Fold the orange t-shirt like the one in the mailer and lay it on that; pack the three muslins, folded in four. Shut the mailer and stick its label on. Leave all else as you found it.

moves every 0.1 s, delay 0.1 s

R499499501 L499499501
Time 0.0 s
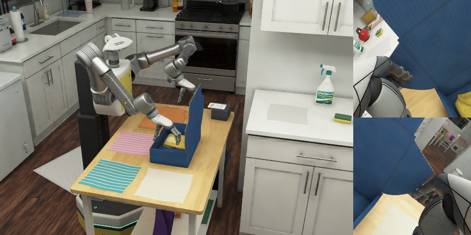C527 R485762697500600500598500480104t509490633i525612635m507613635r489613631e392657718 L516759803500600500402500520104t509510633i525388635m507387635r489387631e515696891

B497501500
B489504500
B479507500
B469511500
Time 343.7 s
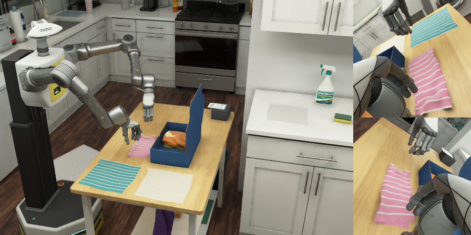C527 R437783732500600500550500587038t514524634i525578636m507578636r489579631e371669685 L452782804500600500490500600040t514477634i525421635m507421635r489421631e416693901

R509512514501491499500 L494486529500491500500e486487524
R509513514501492499500e517519512 L494487530500491500500e485490525
R509514514501492499500e515523508 L494487531500491500500
R507515513501492500500e514523508 L493488531500491501500
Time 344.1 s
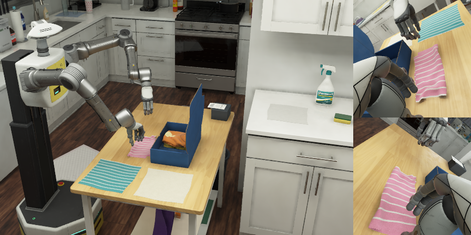C527 R441789738501600502538498593038t514524634i525578636m507578636r489579631e378676690 L450777817500600500477501597040t514477634i525421635m507421635r489421631e408688913

R507515511501492499500e513525507 L493489532500491501500
R506514511501492499500e511525506 L494490531501492500500
R505513510501492499500e510524506 L494491529501492500500
R503511507501494500500e508521505 L494494524500494500500
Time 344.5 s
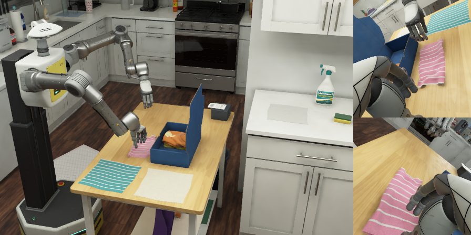C527 R444795743501600503526497596038t514524634i525578636m507578636r489579631e383685692 L448772831500600500465500593040t514477634i525421635m507421635r489421631e399685924

R502507504500496500500e506518503 L496496518500496500500
R501504502500498500500e504511503 L497497509
L498498502501499500500
hold
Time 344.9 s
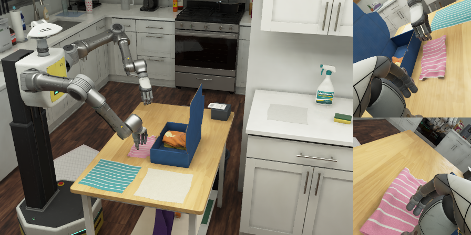C527 R445798745500600503522497597038t514524634i525578636m507578636r489579631e384689693 L447771836500600500461500592040t514477634i525421635m507421635r489421631e395685927

hold
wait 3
L498499498
hold
hold
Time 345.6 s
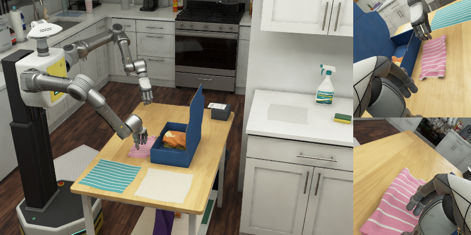C527 R445798745500600503523497597038t514524634i525578636m507578636r489579631e384689693 L447771835500600500461500592040t514477634i525421635m507421635r489421631e396685927

hold
R499503499
R499509499
R499514499501500499500e500523495
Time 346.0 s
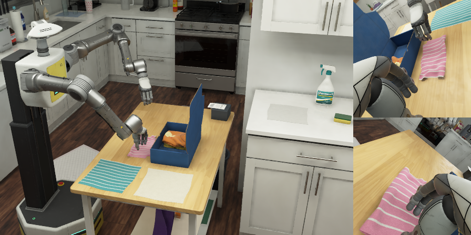C527 R445800744500600503523497597038t514524634i525578636m507578636r489579631e384690693 L447771835500600500461500592040t514477634i525421635m507421635r489421631e396685927

R500517498e498527493
R500519497501500499500e499529495
R499519499e500526498
R498515499501500500500e502519501
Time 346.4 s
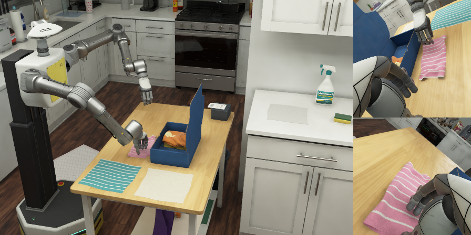C527 R445809744501600505522495597038t514524634i525578636m507578636r489579631e383701690 L447771835500600500461500592040t514477634i525421635m507421635r489421631e396684927

R498511500
R499505500
R499502500
hold
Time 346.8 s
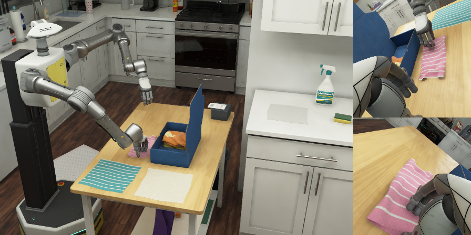C527 R445810744501600505522495597038t514524634i525578636m507578636r489579631e383703690 L447771835500600500461500592040t514477634i525421635m507421635r489421631e396684927

Rt500499500
Rt500502500i500498500m500498500r500499500
R499502501t501505500i500495500m500494500r500495500
R500502503i500495500
R500502504502500499500t501505500i500495500m500494500r500495500
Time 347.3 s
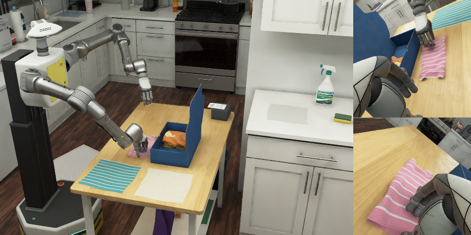C527 R445810744501600504522495597031t515526634i525574636m507573636r489575631e384703691 L447771835500600500461500592040t514477634i525421635m507421635r489421631e396684927

R499502504t501505500i500495500m500494500r500495500
R499502504i500495500m500494500r500495500
R499502504t501505500i500494500m500494500r500495500
R499502504502500500500t501505500i500494500m500494500r500495500
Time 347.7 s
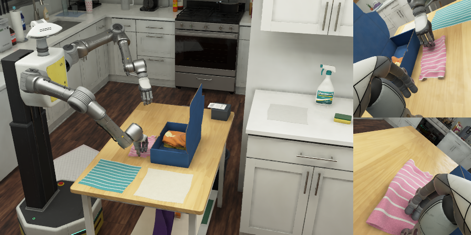C527 R446810746502600506522494597020t515530634i525567636m507565636r489569631e384704691 L447771835500600500461500592040t514477634i525421635m507421635r489421631e396684927

R499502504t501505500i500494500m500494500r500495500
R499502504t501505500i500494500m500494500r500495500
R499503504t501505500i500494500m500494500r500495500
R499503504502500500500t501505500i500494499m500494499r500495500
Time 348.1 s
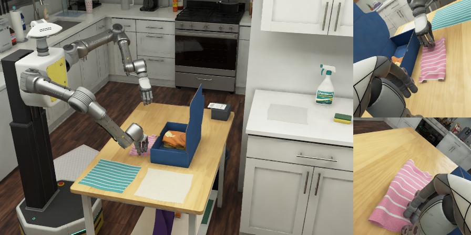C527 R446810747502600507522493597007t516536634i525560636m507558636r489562631e384704691 L447771835500600500461500592040t514477634i525421635m507421635r489421631e396684927

R499502503t501505500i500494499m500493499r500495500
R499502502t501505500i500495499r500495500
Rt501505500i500496500r500495500
Rt501504500i500497500r500495500
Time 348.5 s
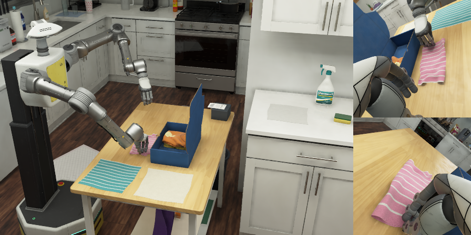C527 R446810748502600508523492597000t517541635i525554635m507552635r489555631e384705691 L447771835500600500461500592040t514477634i525421635m507421635r489421631e396684927

Rt501505500r500496500
Rt501506500
Rt501507500
Ri499497499
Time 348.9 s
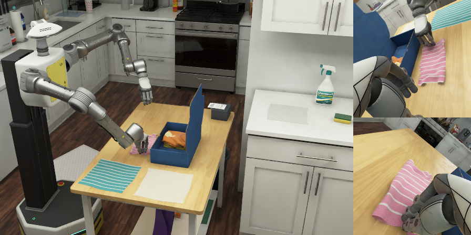C527 R446810748502600508523492597000t517543636i526553635m507552636r489552631e384705691 L447771835500600500461500592040t514477634i525421635m507421635r489421631e396684927

Rt501509497i498495498m499497499
Rt502513495i498493497m499495498
Rt502514495i498492497
Rt501513495
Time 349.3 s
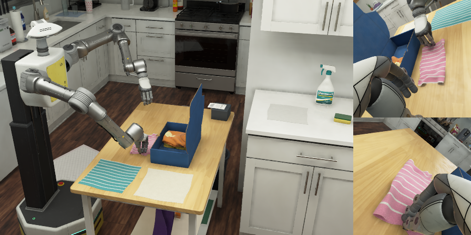C527 R446810748502600508523492597000t518545635i526554636m507551636r489552631e384705691 L447771835500600500461500592040t514477634i525421635m507421635r489421631e396684927

Rt501512496i497492497
Rt501512496m500498498
R498500500499500500500t500503498i499501500m500506500r500508501
R498497500t497486500i501515502m501517502r500518501
R499493500498500500500t497481499i501525500m501529501r500530501
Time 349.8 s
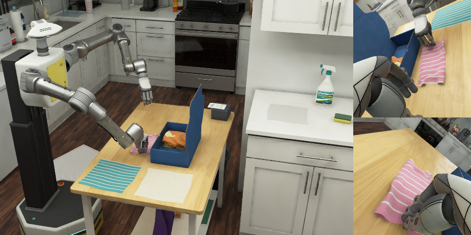C527 R446810748502600507522493597000t518545634i526555636m507554635r489556632e384704692 L447771835500600500461500592040t514477634i525421635m507421635r489421631e396684927

R499490499496500501500t496476500i500523500m500523500r500520500
R498491498496500501500i498516499m499514499r500509499
R498494499496500501500m499505499r500504499
R497497498496500501500
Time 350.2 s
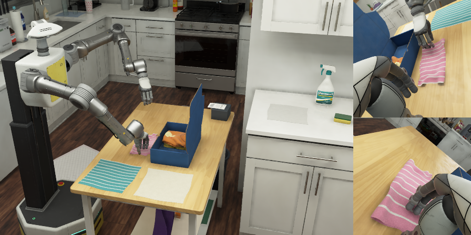C527 R446807748501600503523497597045t514521634i525581636m507581636r489580632e385699693 L447771835500600500461500592040t514477634i525421635m507421635r489421631e396684927

R496499499496499501500
R496499499497500501500
R497499499497500500500
hold
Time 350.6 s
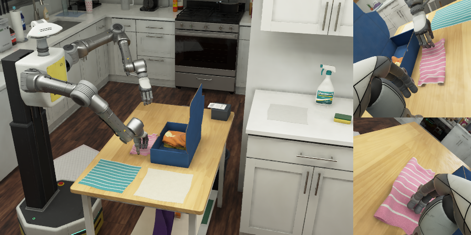C527 R445807747499600497522503597047t513519634i525583636m506582635r489583632e386696695 L447771835500600500461500592040t514477634i525421635m507421635r489421631e396684927

R498500500
hold
hold
R499502500
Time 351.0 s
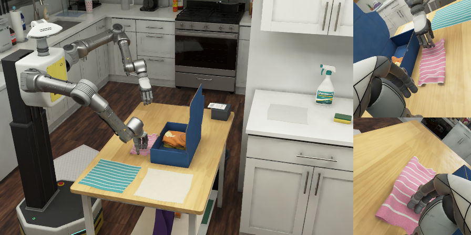C527 R445807747500600496522504597047t513519634i525583636m506582635r489583632e386696695 L447771835500600500461500592040t514477634i525421635m507421635r489421631e396684927

R498505500
R498507499
R499507499
R499505500
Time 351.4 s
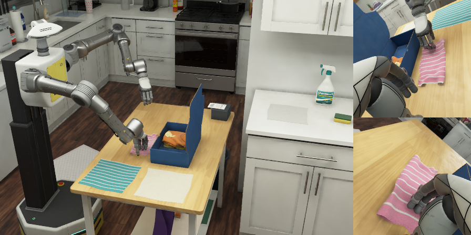C527 R445810747499600496522504597047t513519634i525583636m506582635r489583632e387698696 L447771835500600500461500592040t514477634i525421635m507421635r489421631e396684927

R499501500
hold
hold
R495501500500502500500i501501500
R491501501500504500500
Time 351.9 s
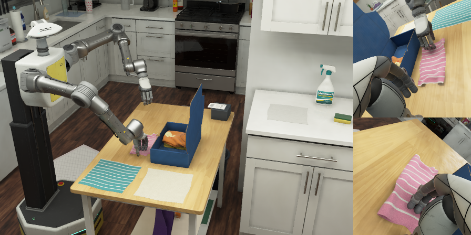C527 R445810747500600497522503597047t513519634i525582636m506582635r489583632e386699695 L447771835500600500461500592040t514477634i525421635m507421635r489421631e396684927

R486501502500506500500
R483500503500508500500
R480500504499510500500i500501500
R479500505499510500500
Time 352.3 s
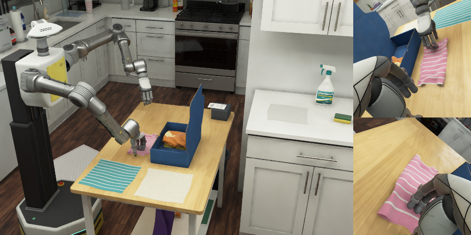C527 R438810749499600497534503594047t513519634i525582635m506582635r489583632e383697690 L447771835500600500461500592040t514477634i525421635m507421635r489421631e396684927

R478500505500510500500
R478501506500510500500
R479501506500510500500
R480500506500511501500
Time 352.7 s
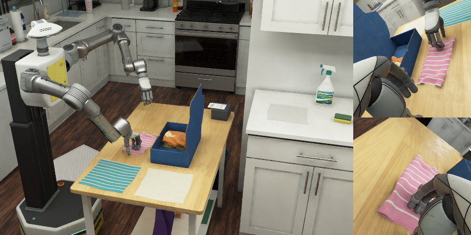C527 R431810751499600497546503589047t513519634i525583635m506582635r489583632e378698684 L447771835500600500461500592040t514477634i525421635m507421635r489421631e396684927

R479500507500511501500
R479501508500511500500
R479501509500510500500
R480501508500511500500
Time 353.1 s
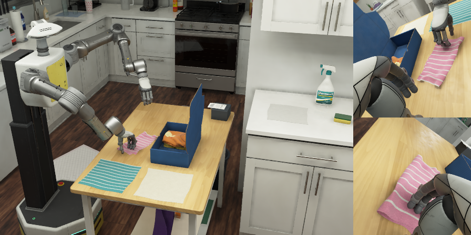C527 R422810755498600497561503579048t513519634i525583635m506582635r489583632e374702679 L447771835500600500461500592040t514477634i525421635m507421635r489421631e396684927

R480501509500511500500
R480501509500511500500i501500500
R480500510500511500500
R481500511500512500500m500501501
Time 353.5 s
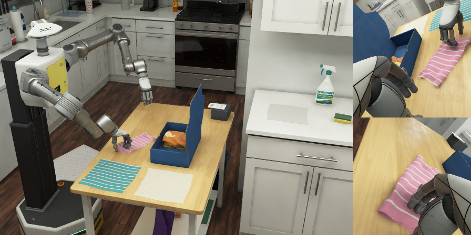C527 R414810758498600498574503568048t513519634i525583635m506582635r489583632e370708675 L447771835500600500461500592040t514477634i525421635m507421635r489421631e396684927

R482500511499512500500
R482500511499511500500
R482501512500511500500i499500500e503514504
R483501512500512500500
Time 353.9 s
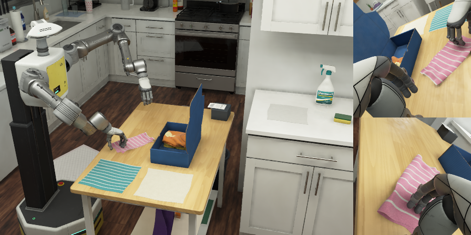C527 R407810763497600498583503556048t513519634i526583635m506583636r489583632e370714676 L447771835500600500461500592040t514477634i525421635m507421635r489421631e396685927

R484501512500512500500
R484501513500512501500
R486501513500512501500m501500500
R487501513500512500500
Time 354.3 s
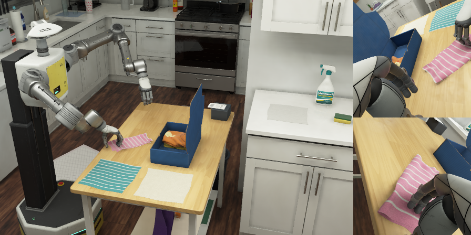C527 R401810768497600499592503540048t513519634i525583635m506583636r489583632e371722679 L447771835500600500461500592040t514477634i525421635m507421635r489421631e396685927

R487501512499512500500
R488501513499512500500e511516517
R489501514500513500500
R491501514500513500500
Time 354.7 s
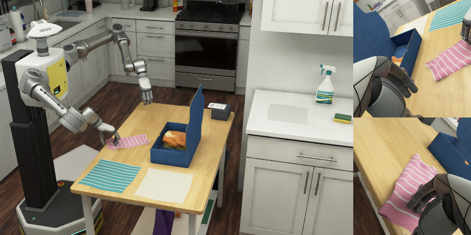C527 R397810773497600499597503522048t513519634i525583635m507583635r489583632e375729685 L447771835500600500461500592040t514477634i525421635m507421635r489421631e396684927

R492501513500512501500m499500500
R493501512499512501500
R495501512499512500500e510515521
R496501513500512500500e509515522
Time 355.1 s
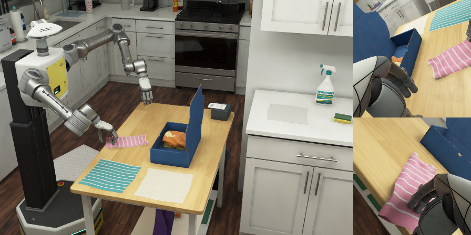C527 R394810778497600500600503504048t513519634i524583635m506583635r489583632e378737693 L447771835500600500461500592040t514477634i525421635m507421635r489421631e396685927

R497501513500512500500e507516521
R497500513500512500500i501500500e506516522
R498500512500511500500
R499501511500510501500
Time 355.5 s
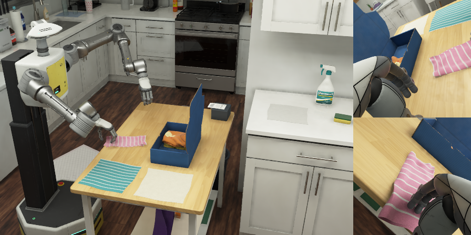C527 R393810784497600501599503486048t513519634i525583635m506583635r489583632e380744702 L447771835500600500461500592040t514477634i525421635m507421635r489421631e396685927

R499500509500509501500m501500500
R499501506499506500500
R499501503500503500500
R499500501500501500500i500500501
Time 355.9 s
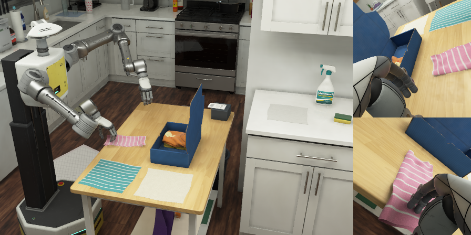C527 R393810787497600500597503475047t513519634i525582635m507583635r489583632e381748706 L447771835500600500461500592040t514477634i525421635m507421635r489421631e396685927

hold
hold
R496502500500499498500i500501500
R492502500499498495500
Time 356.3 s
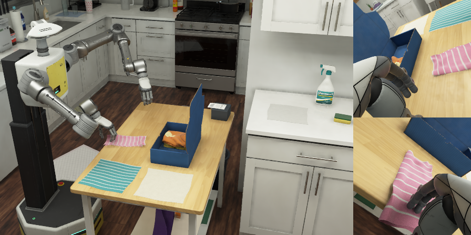C527 R393810787498600501597502475048t513519634i525583636m507583635r489583632e381748707 L447771835500600500461500592040t514477634i525421635m507421635r489421631e396685927

R487503501498497493500
R486503501498497491500e500508510
R487504500498497489500e501507511
R491504500497497488500i499498499
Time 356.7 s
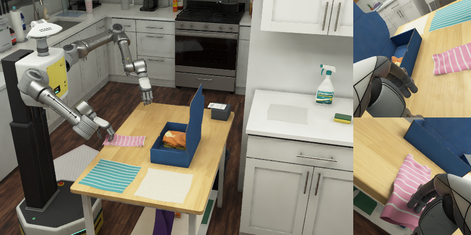C527 R389811788509600498597491478048t513519634i525584636m507583635r489583632e380752711 L447771835500600500461500592040t514477634i525421635m507421635r489421631e396685927

R494504500497497488500m499499500
R496504501498498488500i500499500e493515508
R496504500498498487500e466541494
R496505499497499487500i501501500e451552487
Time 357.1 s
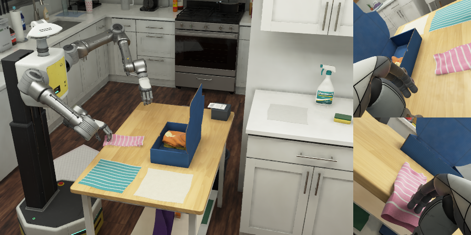C527 R388812788527596496595473482047t513519634i524582635m506583635r489583632e375761713 L447771835500600500461500592040t514477634i525421635m507421635r489421631e396685927

R496505497497499487500e459540492
R497505498498498486500e475523497
R498505499498498487500e483516499
R498504500498499488500e487512501
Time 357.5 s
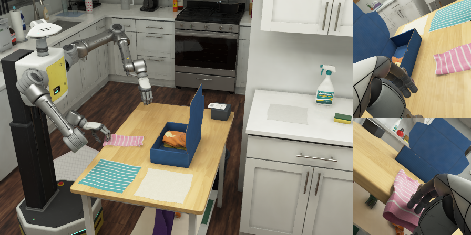C527 R387814787544589492588455485047t513519634i525583635m506582635r489583632e362774711 L447771835500600500461500592040t514477634i525421635m507421635r489421631e396685927

R498503500498499491500e491508501
R498503499499499493500m501501500
hold
hold
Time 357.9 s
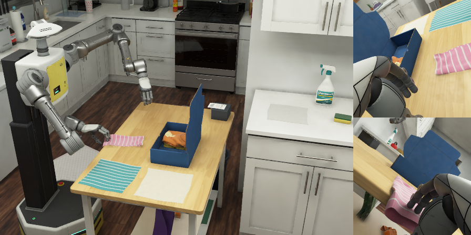C527 R387815787555583491582444487048t513519634i525583635m507583635r489583632e359776712 L447771835500600500461500592040t514477634i525421635m507421635r489421631e396685927

hold
R499499500m500499501
hold
R501500499e497501497
R503500498e494502495
R504500498m499499500e493503495
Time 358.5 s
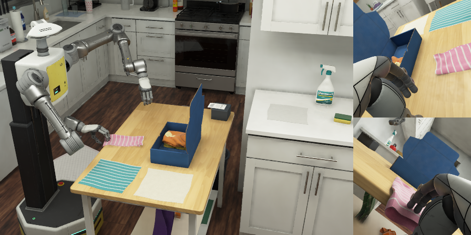C527 R388815787555583491582444487048t513519634i525583635m507583636r489583632e358777711 L447771835500600500461500592040t514477634i525421635m507421635r489421631e396685927

R505500498e493503495
R505501499m499499499e493503495
R505501498e494502495
Re496501496
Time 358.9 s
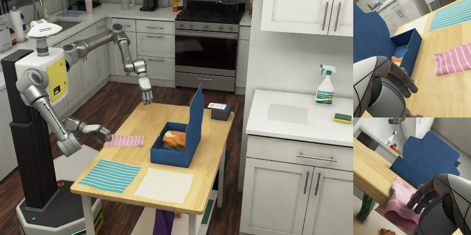C527 R390815787555583491582444487047t513519634i525583635m506582635r489583632e355778710 L447771835500600500461500592040t514477634i525421635m507421635r489421631e396685927

Rm501500500
hold
Rm501500501
hold
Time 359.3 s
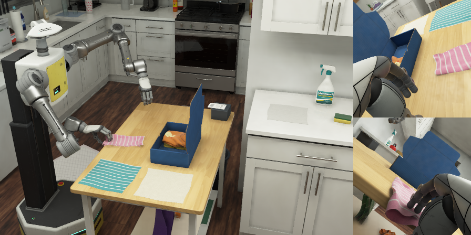C527 R390815787555583491582444487048t513519634i525583635m507583635r489583632e355778709 L447771835500600500461500592040t514477634i525421635m507421635r489421631e396685927

Rt500502500i500499501r500498500
R501499499t501506500i500495500m500495500r500494500e498501498
R502498499t501509500i500492500m500492500r500491500e494503497
R502498499t502510500i500490500m500489500r500490500e493503497
R501499499t502511500i500489500m500488500e492503497
